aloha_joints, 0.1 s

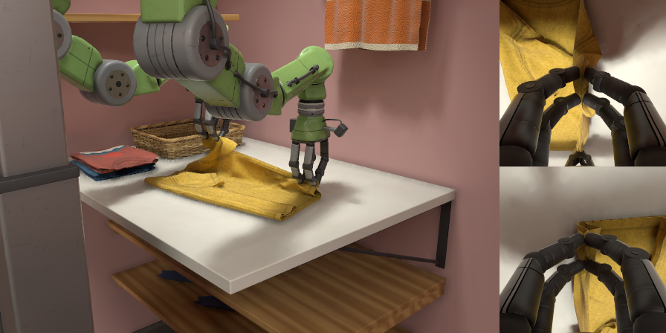R joints -17 -2 50 51 137 124 -36, 516 -68 848, 0 0 -100, -99 -16 0, 0, tips 18 -4 148, 18 9 146, -18 9 147, -18 -6 147. L joints 2 -19 62 72 117 151 -54, 460 213 917, 0 1 -100, 98 19 1, 0, tips 17 7 147, 18 -9 147, -18 -8 147, -18 7 147. Torso joints 750. Base. Camera -351 -797 1193, 66 70 -27, 73 -68 -1
[0.035, -0.340, 1.077, 1.256, 2.044, 2.632, -0.934, 0.00, 0.017, 0.007, 0.147, 0.018, -0.009, 0.147, -0.018, -0.008, 0.147, -0.018, 0.007, 0.147, -0.290, -0.028, 0.879, 0.890, 2.386, 2.162, -0.621, 0.00, 0.018, -0.004, 0.148, 0.018, 0.009, 0.146, -0.018, 0.009, 0.147, -0.018, -0.006, 0.147, 0.750, 0.000, 0.000, 0.000]

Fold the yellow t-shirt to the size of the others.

[0.032, -0.398, 1.083, 1.314, 2.030, 2.647, -0.888, 0.00, 0.018, -0.020, 0.131, 0.018, 0.027, 0.124, -0.018, 0.027, 0.123, -0.018, -0.029, 0.123, -0.292, -0.054, 0.892, 0.907, 2.381, 2.172, -0.625, 0.00, 0.018, 0.023, 0.130, 0.018, -0.026, 0.124, -0.018, -0.027, 0.123, -0.018, 0.031, 0.122, 0.750, 0.000, 0.000, 0.000]
